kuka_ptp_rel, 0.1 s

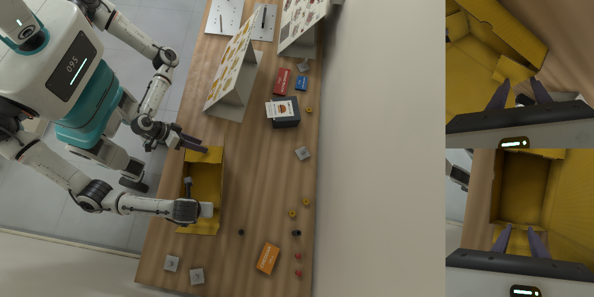R joints 56 18 -26 56 41 -105 89, 589 -247 866, -3 14 -99, 97 25 1, 44. L joints 51 3 -79 94 5 -102 136, 514 -15 873, 69 17 -70, -66 54 -52, 55. Torso joints 389. Base. Camera 738 -308 1815, -14 31 -94, 95 31 -4

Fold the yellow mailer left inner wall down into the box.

R: PTP_REL {A1 -0.03, A2 0.02, A3 0.01, A4 -0.03, A5 0.01, A6 0.05, A7 -0.04}
R: GRIP(44.6)
L: PTP_REL {A1 1.15, A2 -0.53, A3 -1.26, A4 -1.21, A5 1.23, A6 0.53, A7 -4.21}
L: GRIP(55.2)
